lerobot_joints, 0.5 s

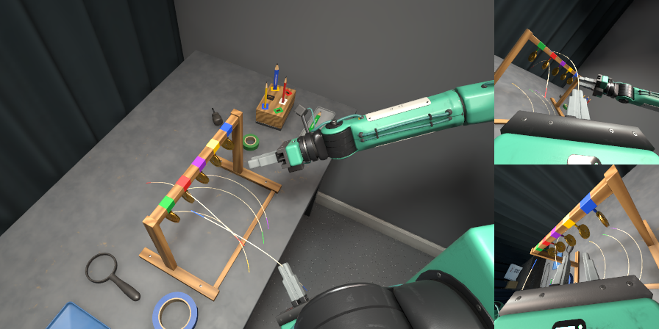R joints 76 5 -111 82 15 0 -74, 557 253 260, 14 91 -40, 68 -38 -62, 26. L joints -18 44 -65 120 -104 -92 -44, 287 240 236, 94 26 23, 12 -87 48, 0. Torso joints 861. Camera 54 366 964, 58 -11 -81, -17 -98 1
{"right_j1.pos": 75.7, "right_j2.pos": 5.3, "right_j3.pos": -110.8, "right_j4.pos": 81.6, "right_j5.pos": 15.3, "right_j6.pos": -0.2, "right_j7.pos": -74.5, "right_grip.pos": 24, "left_j1.pos": -17.8, "left_j2.pos": 44.3, "left_j3.pos": -65.4, "left_j4.pos": 120.5, "left_j5.pos": -103.5, "left_j6.pos": -92.4, "left_j7.pos": -43.7, "left_grip.pos": 0, "t1.pos": 860.8}

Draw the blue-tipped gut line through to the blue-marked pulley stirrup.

{"right_j1.pos": 80.2, "right_j2.pos": 9.1, "right_j3.pos": -116.3, "right_j4.pos": 71.2, "right_j5.pos": 16.5, "right_j6.pos": 15.9, "right_j7.pos": -72.1, "right_grip.pos": 24, "left_j1.pos": -9.4, "left_j2.pos": 29.3, "left_j3.pos": -62.5, "left_j4.pos": 116.6, "left_j5.pos": -96.2, "left_j6.pos": -89.0, "left_j7.pos": -53.7, "left_grip.pos": 0, "t1.pos": 860.5}
